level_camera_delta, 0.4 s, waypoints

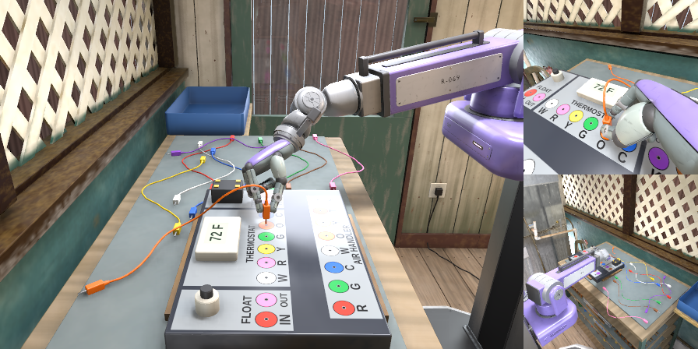R 11 375 712, 12 78 -61, -99 2 -16, 0, tips 14 39 123, 16 63 122, 6 33 74, -8 29 69, -17 31 61. Base. Camera 467, 0 40 92, 100 0 0

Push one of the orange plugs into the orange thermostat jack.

R501507499520500503500t501506498i501494499m500500501r499500498l501500501 B500500500
